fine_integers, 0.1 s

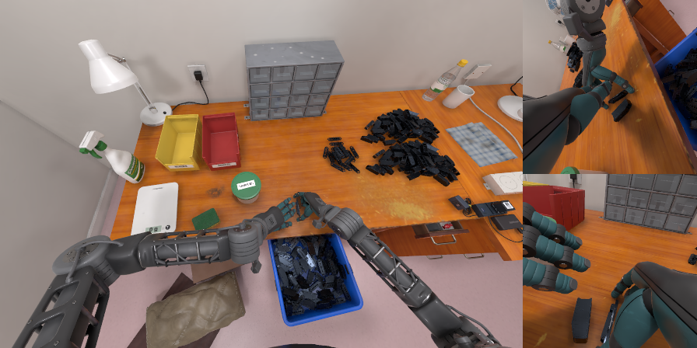R 401 -187 766, 4 44 -90, 100 -9 0, 57, tips 15 -2 125, 15 96 125, 6 43 74, -10 40 66. L 358 -52 838, 35 14 -93, -31 95 2, 29, tips 55 -104 74, 27 -144 97, 5 -154 102, -17 -145 98. Base. Head -9 63. Camera 222 -9 1473, 45 -7 -89, -15 -99 0
40148,-18680,76588,-20558,-18882,-4823,5666,1505,-221,12455,1509,9558,12526,644,4330,7444,-987,4004,6634,35774,-5191,83845,-4275,27305,1154,2937,5509,-10428,7420,2706,-14366,9664,482,-15365,10224,-1727,-14507,9779,0,0,0,-1487,11012

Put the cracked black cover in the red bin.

40194,-19211,76575,-20568,-18890,-4819,5664,1512,-218,12456,1514,9556,12523,646,4332,7455,-985,4004,6645,35734,-5182,83991,-4134,27211,874,2925,5509,-10429,7424,2698,-14364,9667,477,-15371,10235,-1724,-14505,9783,-2,2,0,-1482,11012
